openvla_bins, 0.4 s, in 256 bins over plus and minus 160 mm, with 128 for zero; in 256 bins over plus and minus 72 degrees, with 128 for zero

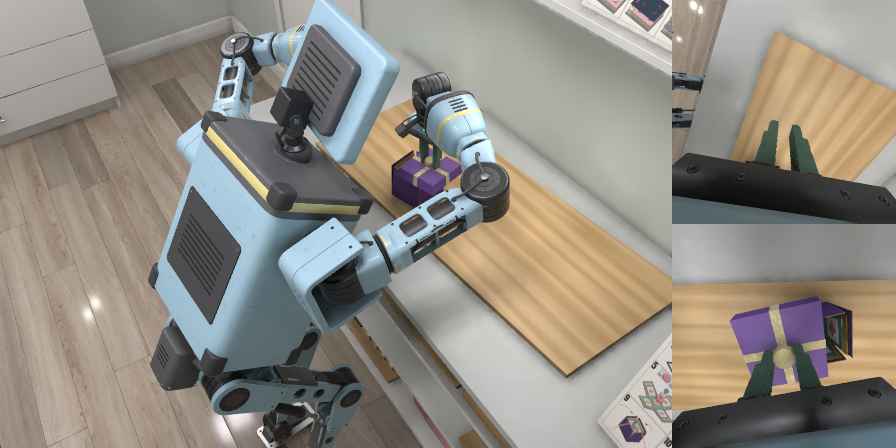R 235 -157 1701, 8 71 70, -70 -46 55, 27. L 52 -307 1896, 9 71 70, 72 -53 44, 16. Base. Camera 1267, -8 -71 -70

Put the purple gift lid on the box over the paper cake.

111 109 165 128 128 128 55 128 128 128 128 128 128 38 128 128 128
